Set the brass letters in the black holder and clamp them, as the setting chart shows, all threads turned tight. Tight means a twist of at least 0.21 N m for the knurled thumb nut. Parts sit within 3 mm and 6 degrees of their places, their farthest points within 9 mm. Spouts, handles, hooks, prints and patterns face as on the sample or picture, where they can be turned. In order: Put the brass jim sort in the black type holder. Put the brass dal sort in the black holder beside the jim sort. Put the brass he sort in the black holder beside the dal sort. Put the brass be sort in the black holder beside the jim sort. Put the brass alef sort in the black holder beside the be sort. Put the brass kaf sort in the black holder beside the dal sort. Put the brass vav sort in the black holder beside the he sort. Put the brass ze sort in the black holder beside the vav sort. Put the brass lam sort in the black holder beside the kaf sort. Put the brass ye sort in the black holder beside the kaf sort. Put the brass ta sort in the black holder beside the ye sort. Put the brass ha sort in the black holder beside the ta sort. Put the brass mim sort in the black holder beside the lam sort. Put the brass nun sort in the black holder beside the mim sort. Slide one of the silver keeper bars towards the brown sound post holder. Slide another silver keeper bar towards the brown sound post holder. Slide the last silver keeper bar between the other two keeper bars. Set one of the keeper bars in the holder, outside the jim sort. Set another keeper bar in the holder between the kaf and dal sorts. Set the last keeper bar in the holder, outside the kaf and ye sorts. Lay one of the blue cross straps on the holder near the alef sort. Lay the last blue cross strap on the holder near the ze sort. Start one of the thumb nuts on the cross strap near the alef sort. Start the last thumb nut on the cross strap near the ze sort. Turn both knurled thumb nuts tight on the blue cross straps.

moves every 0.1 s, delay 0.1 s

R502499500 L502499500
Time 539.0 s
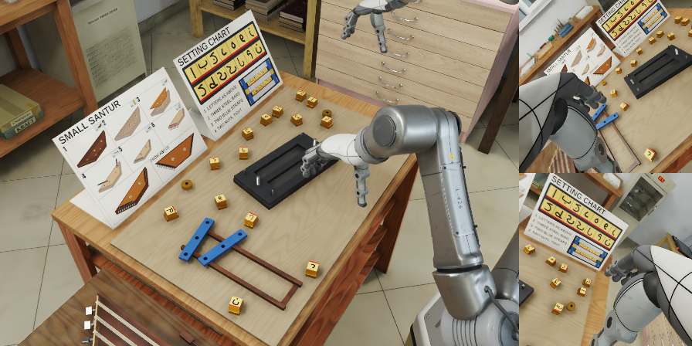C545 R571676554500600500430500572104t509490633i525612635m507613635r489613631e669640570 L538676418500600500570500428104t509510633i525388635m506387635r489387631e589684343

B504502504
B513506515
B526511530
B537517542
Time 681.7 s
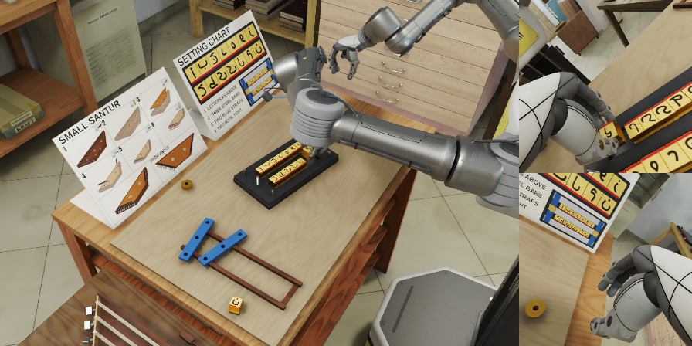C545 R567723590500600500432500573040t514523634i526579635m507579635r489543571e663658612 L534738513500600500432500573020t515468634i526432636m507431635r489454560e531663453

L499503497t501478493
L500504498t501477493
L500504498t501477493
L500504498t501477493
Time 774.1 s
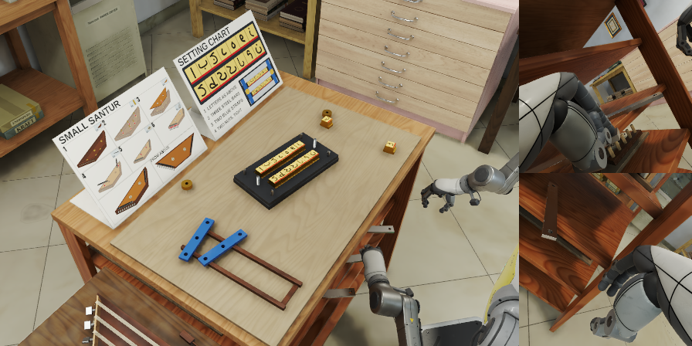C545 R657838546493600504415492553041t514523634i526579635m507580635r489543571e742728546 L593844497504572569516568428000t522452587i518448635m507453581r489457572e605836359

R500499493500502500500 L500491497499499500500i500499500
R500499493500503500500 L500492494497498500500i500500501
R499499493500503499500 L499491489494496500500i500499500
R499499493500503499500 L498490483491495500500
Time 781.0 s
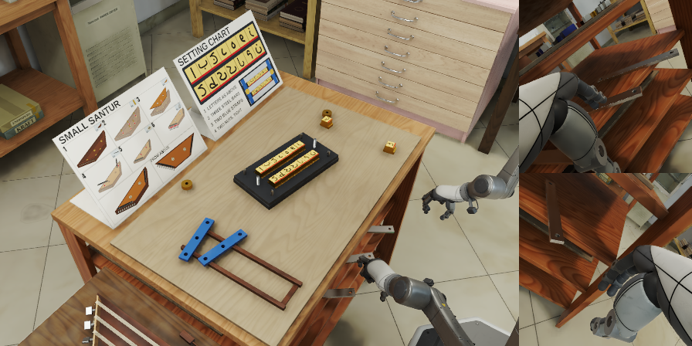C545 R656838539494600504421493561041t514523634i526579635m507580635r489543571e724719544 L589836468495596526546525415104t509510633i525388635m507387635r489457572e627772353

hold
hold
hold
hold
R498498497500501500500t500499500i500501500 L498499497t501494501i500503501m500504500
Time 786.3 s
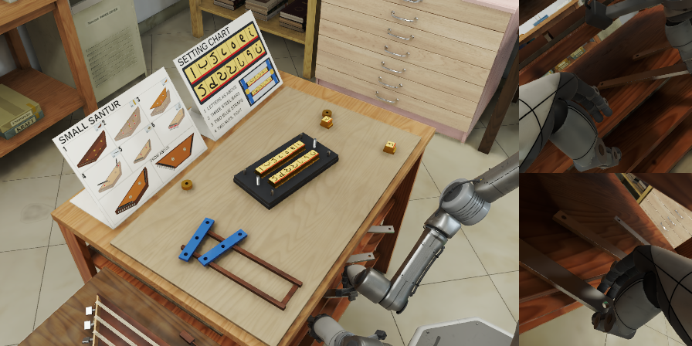C545 R570847464500600500495500600024t516533633i525573635m507573634r489543570e640753475 L545837421493597521562521425047t513481634i525418635m507418635r489457571e606759323

Rt499501500i500499500m500499500r500500501
Rt501516495i499491498m500491497r500500501
Rt503531487i498484495m499484494r500501497
Rt504537483i497481493m499482492r500500497
Rt504537483i497481494m499481493r500500497
Rt504537483r500500497
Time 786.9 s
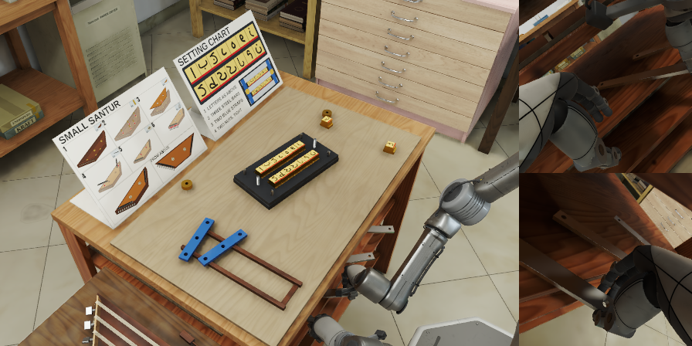C545 R570847464500600500495500600022t516534633i525571635m506572634r489544567e640753475 L545837421493597521562521425047t513481634i525418635m507418635r489457571e606759323

Rt504537483
Rt504537483m500482492r500501497
Rt504537483r500501497
Rt504537483
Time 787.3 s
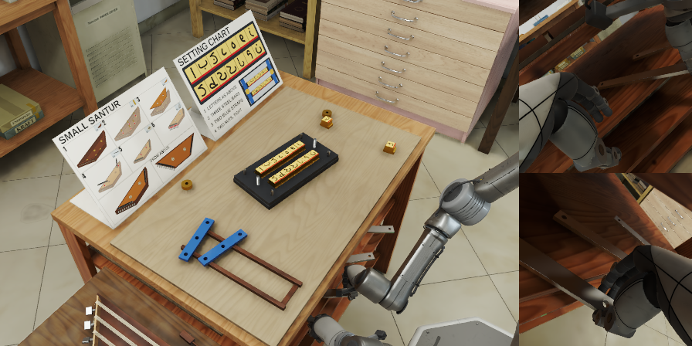C545 R570847464500600500495500600022t516533633i524571635m507571635r489545563e640753475 L545837421493597521562521425047t513481634i525418635m507418635r489457571e606759323

R502498501501500500500t504537483r500501498
R503496503501499499500t504537483e497497507
R506493504501497498500t504537483r500501499e498497513
R508492506501496497500t504537483e502498516
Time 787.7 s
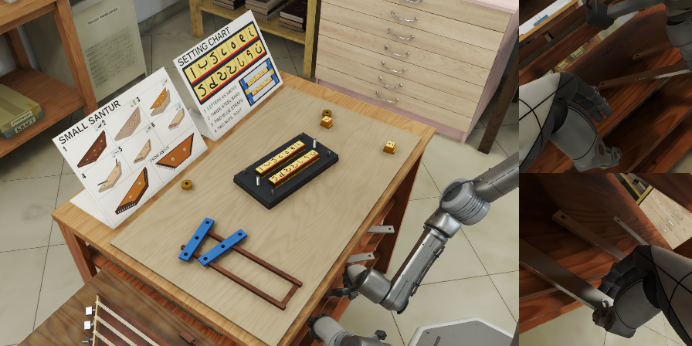C545 R571846465501600501494499600022t516533633i525571635m508571635r489546561e639753478 L545837421493597521562521425047t513481634i525418635m507418635r489457571e606759323

R510492508502495497500t504537483
R511491508502494497500t504537483
R512492509502493498500t504537483
R513495510503493499500t504537483
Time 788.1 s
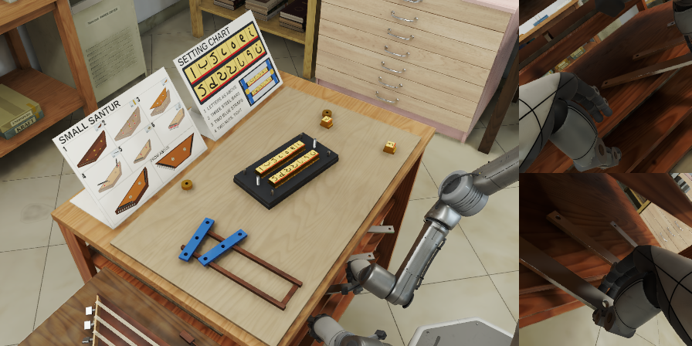C545 R575843468505600504485497599022t516534633i524572635m508571635r489546560e642753486 L545837421493597521562521425047t513481634i525418635m507418635r489457571e606759323

R513497510502492500500t504537483
R512498510502492500500t504537483
R512499510502493500500t504537483
R511499509502494500500t504537483
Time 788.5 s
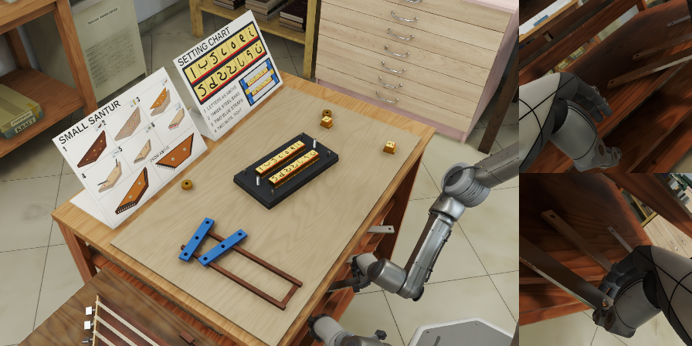C545 R581842473505600508474494596022t516534633i524572635m507571635r489546560e647753494 L545837421493597521562521425047t513481634i525418635m507418635r489457571e606759323

R509498507501494501500t504537483e503497514
R507498506501495501500t503537483
R505498505501496500500t503537483i499480493
R504499503t503537483
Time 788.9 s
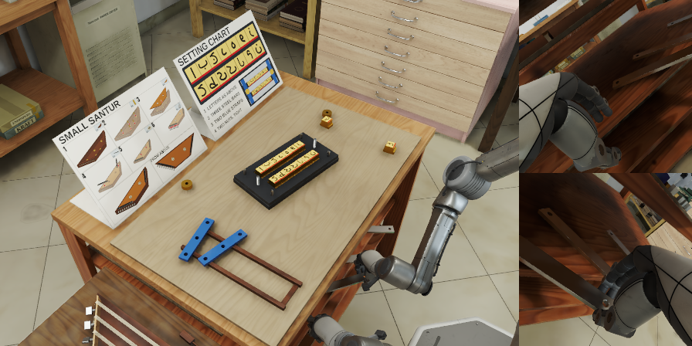C545 R584842476503599510467492594022t516534633i524572635m507571635r489546560e648752499 L545837421493597521562521425047t513481634i525418635m507418635r489457571e606759323

Rt503537483
Rt503537483
Rt503537483i497481494m498481492
Rt504537483
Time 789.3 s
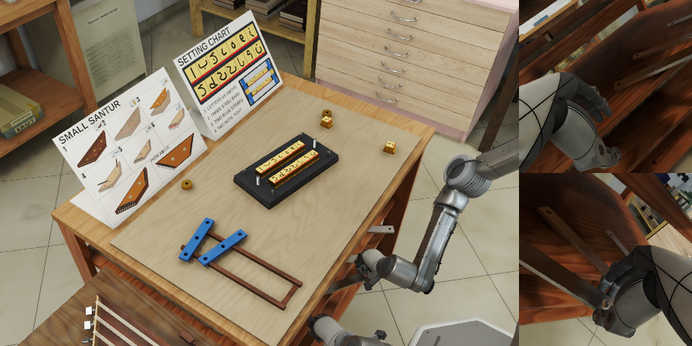C545 R584842476504599510466492594022t516534633i526571635m508571635r489546560e649752499 L545837421493597521562521425047t513481634i525418635m507418635r489457571e606759323

R501498500500499501500t504537483
R502498501t504537483i497481493m499481491 L501499502
R503498502501498500500t504537483 L502500505
R504498504502497500500t504537483 L503501508
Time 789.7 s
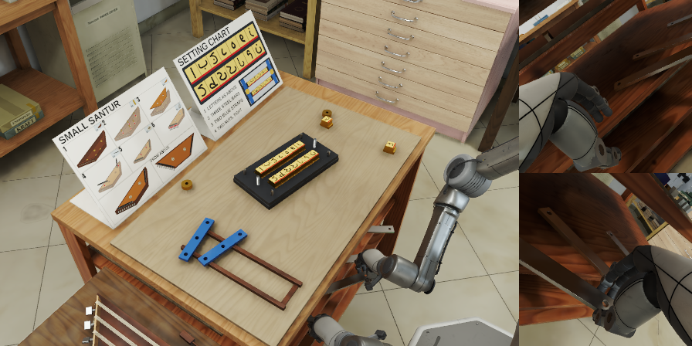C545 R585842476503599510465491593022t516534633i526571635m506571635r489546560e649752500 L545837421493597521562521425047t513481634i525418635m507418635r489457571e606760324

R505497506502496500500t504537483 L503501511
R506497507502495500500t503537483 L504501515
R507497507503493500500t503537483 L505501518
R507497508503493501500t503537483 L505502519500501500500
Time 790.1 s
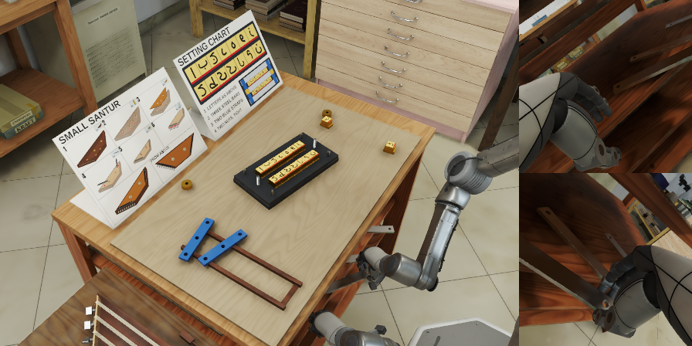C545 R587841479502599515457488590022t516534633i525572635m506571635r489546560e651751503 L547839428493597521562521425047t513481634i525418635m507418635r489457571e607762329

R507497508503493501500t503537483 L505503520
R507498508503492501500t503537483 L506503520
R507498508502492502500t503537483 L506502521500501499500
R507499507502493502500t503537483e503494512 L505502519
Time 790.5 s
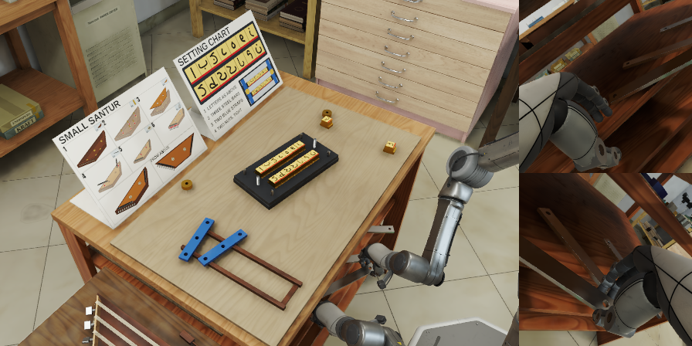C545 R590841483498598519448483584022t516534633i525572635m506571635r489546560e653750509 L549840437494598521561520424047t513481634i525418635m507418635r489457571e607765336

R506499507502493501500t503537483 L505502518
R505498505502494501500t503537483 L504502515
R505499505502495501500t503537483 L504501513
R503499503501496501500t503537483 L503500509
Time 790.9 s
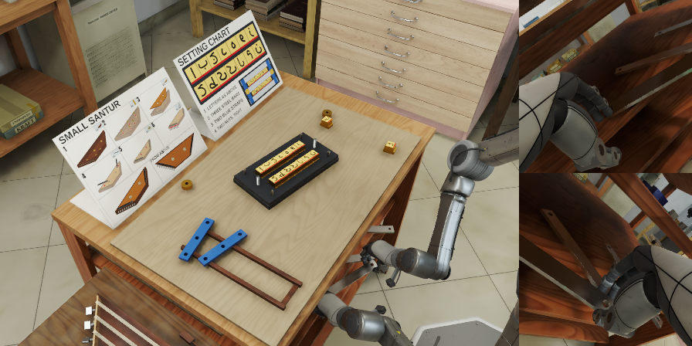C545 R591841485495598521442480579022t516534633i525572635m506571635r489546560e654748512 L550841443494598521561520423047t513481634i525418635m507418635r489457571e607767342

R502498502t503537483 L502500505
R501498501t503536483 L501500502
Rt503536483
Rt503537483
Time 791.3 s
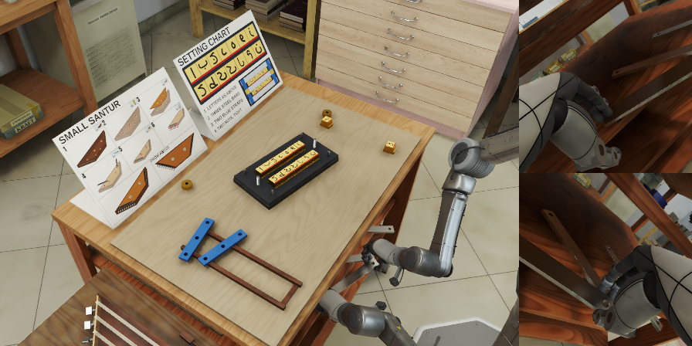C545 R592841486494598521440480577022t516534633i525572635m506571635r489546560e655748513 L551842445494598521561520423047t513481634i525418635m507418635r489457571e608767344

Rt502536483
Rt502536483
R502498499t502536483 L500499502
R503498499t502536483 L499499505
R505499498t502536483 L498499508499501500500
R505499498t502536483 L497499509499502500500
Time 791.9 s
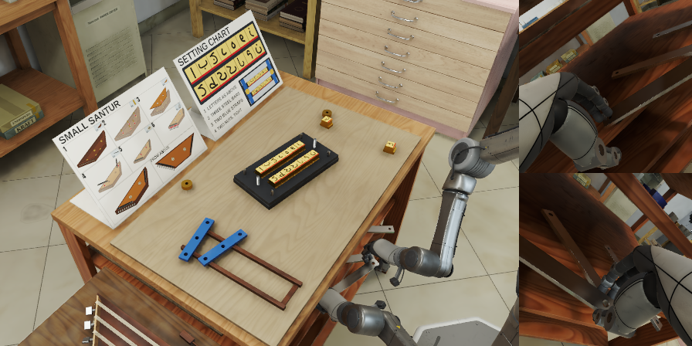C545 R593840486494598521440480578022t516534633i525572635m506571635r489546560e656748513 L550842447494598521561520423047t513481634i525418635m507418635r489457571e607767345

R504499498t502536484i498480493 L497499510500502500500
R503499499t502536484 L497499510501502500500
Rt502536484 L498499509
Rt502536483 L499499505500501500500
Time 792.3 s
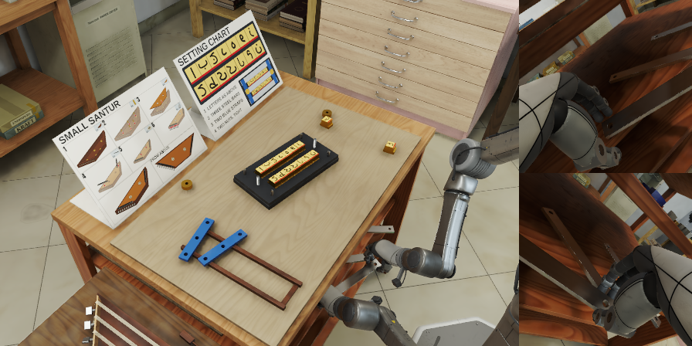C545 R594841486495598521440480578022t516534633i526572635m506571635r489546560e656748513 L549842451495598521559520422047t513481634i525418635m507418635r489457571e603767348

Rt502536483 L500499502
Rt502536483 L500499501
Rt502536484
Rt502536484
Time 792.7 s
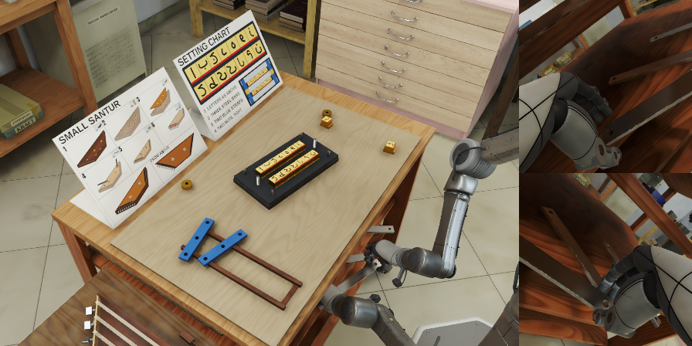C545 R594841486495598521440480578022t516534633i526572635m506571635r489546560e656748513 L549842452495598521558520421047t513481634i525418635m507418635r489457571e602767349

Rt502536484 Lt500499500i500501500m500501500
Rt502536483 L500501500t500495500i500502500m500502500r500500499
Rt502536483 L500503501t500499500m500501500r500499500
Rt502536484 L499505503t500499500r500499500
Rt501536484 L498506503500501500500t501489498i500506499m500506499r500500499
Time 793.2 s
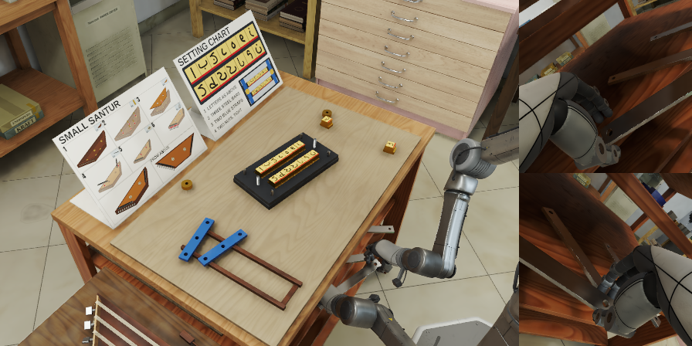C545 R594841485495598521440480577022t516534633i526571635m506571635r489546560e656748513 L548843453495598521558520421043t514479634i525420635m507419635r489456571e603767351

Rt501536483 L498505502t500499500i500501500m500501500r500501500
Rt501536483 L499504501t500498500i500503500m500504500
Rt501536483 L500501501501500501500t500491498i500504499m500504499r500500499
Rt501536483 Lt502476493i499512497m500511496r500500497
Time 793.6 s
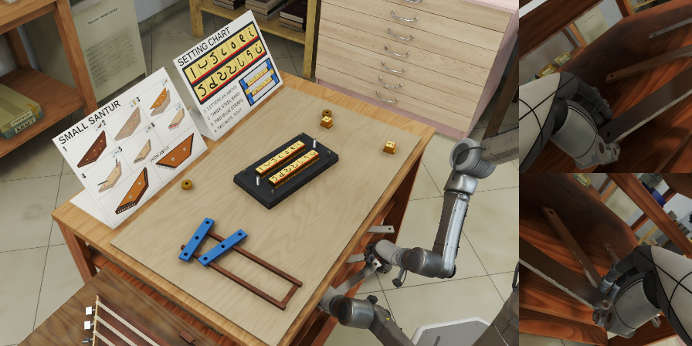C545 R594841486495598521440480577022t516534633i526571635m506571635r489546560e656748513 L548846453495598522557521421030t515472633i525425634m507425634r489457570e602767352

R501498499t501536484 L501499500t503470490i498514496m500513495r500500497
Rt501536484 Lt501482495i499508499m500507498r500500497
Rt501536484 Lt501480493i499510497m499509497r500500497
Rt501536484 Lt502476491i499512497m499511497r500500497
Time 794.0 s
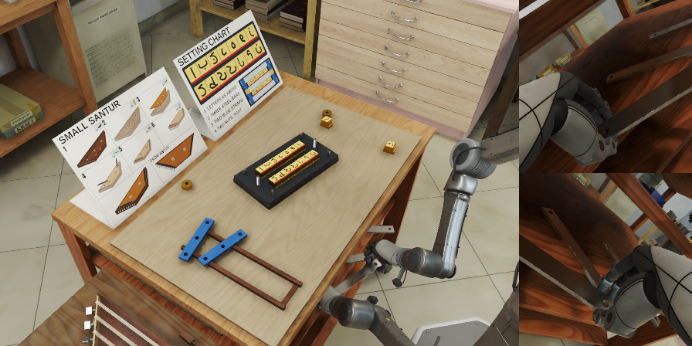C545 R594841485495598521440480578022t516534633i526572635m506571635r489546560e656748513 L548845453495597522557521421023t516466632i525428634m507427633r489457567e603767353

Rt501536484 Lt503470487i498515495m499514495r500500497
Rt501536484 Lt503469486i498515495r500499497
Rt501536484 Lt503466485i498520494m499518493r500499497
Rt501536484 Lt503466485
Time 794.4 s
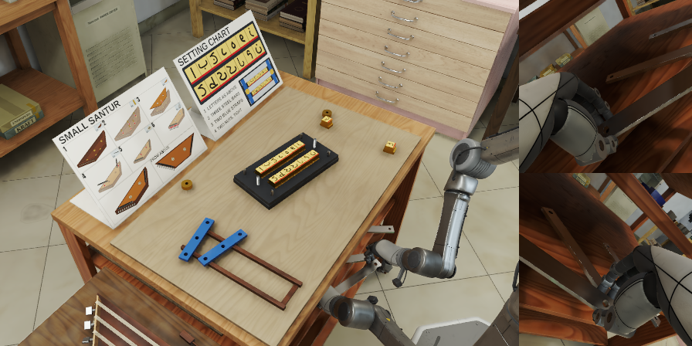C545 R594841485495598521440480578022t516534633i526572635m506571635r489546560e656748513 L548846453495597522557521421022t516466632i525428634m506428634r489456563e603767353

Rt501536484 Lt503466485r500499498
Rt501536484 Lt503465484
Rt501536484 Lt503464484r500499499
Rt501536484 Lt503464484r500498499
R501498500500500501500t501536484 L501498500499500500500t503465484
R501498499500501501500t501536484 L501497499t503465484
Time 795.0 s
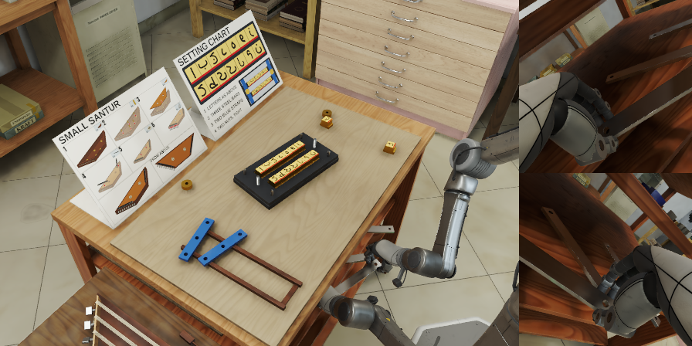C545 R594841485494598521441479578022t516534633i526572635m506571635r489546560e656748513 L548845453495598521557520421022t516466633i525429635m506428634r489453560e602767352

R502498499500501501500t501536484 L501496499t503464484
R502498499500501501500t501536484 L501496500500500501500t503464484m500517493
R501498500500501501500t501536484 L501496500t503464484
Rt500536484 Lt503464484
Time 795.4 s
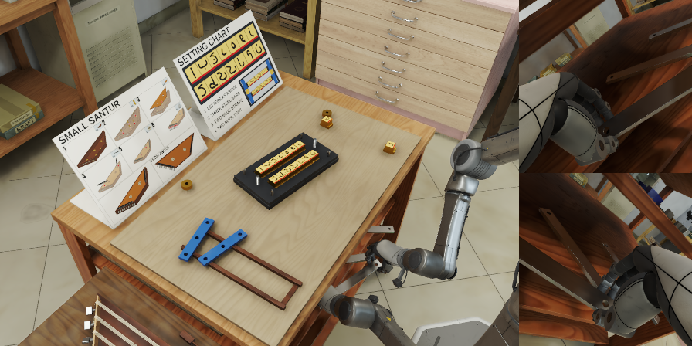C545 R594840485493598521443479579022t516534633i526571635m506571635r489546560e657749513 L548844453494598521557520420022t516467633i525429635m506429634r489453560e603767352

Rt500536484 Lt503464484
Rt500536484 L501499500t503464484
Rt500536484 Lt503464484
Rt500536484 Lt503464484
R502498499t500536484 L503498498t503464484
R504498498500499500500t500536484 L505497496499499500500t503464484
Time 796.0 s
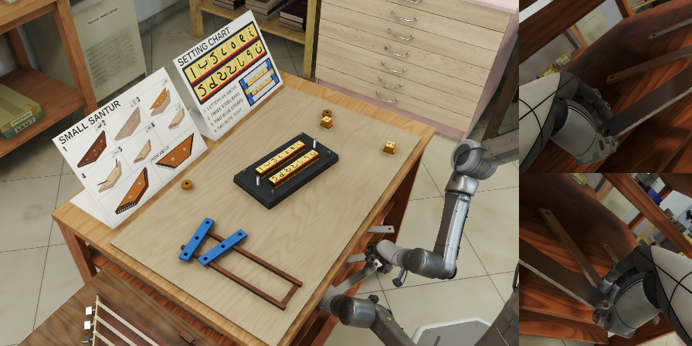C545 R594840485493598521443479579022t516534633i526571635m506571635r489546560e657749513 L548844453494598521557520421022t516467633i525429635m506429634r489453560e603767351

R507497497499497501500t500536484 L511495492498497500500t503464484
R511496495498495501500t500536484e503496509 L516494488498495501500t503464484
R514496493497494500500t500536484e504495511 L521493484498494501500t503464484
R515495493497493500500t500536484e506495511 L524491481497493501500t503464484e531502486
